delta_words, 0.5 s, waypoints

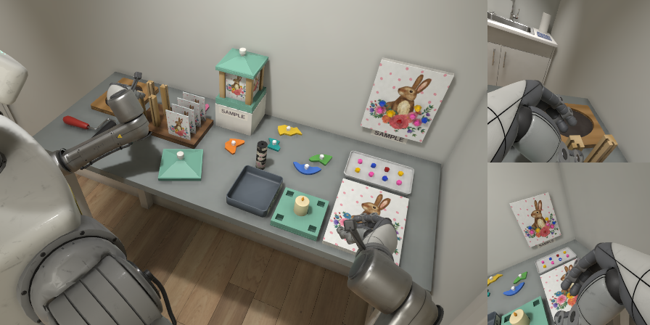R 258 682 492, -32 67 67, 90 0 44, 30, tips 15 27 134, 25 74 135, 6 74 135, -11 74 131. L -341 744 1065, 32 56 76, 92 0 -39, 34, tips 14 -25 135, 25 -76 135, 7 -76 135, -11 -44 72. Base. Camera 892, 2 71 71, 100 -3 0

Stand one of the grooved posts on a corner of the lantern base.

R right 0t500500500i500500500m500500500r500500500 L right 3 down 21 away 7 tipaway 0 open 1t500500500i500499500r500500500 B500500500
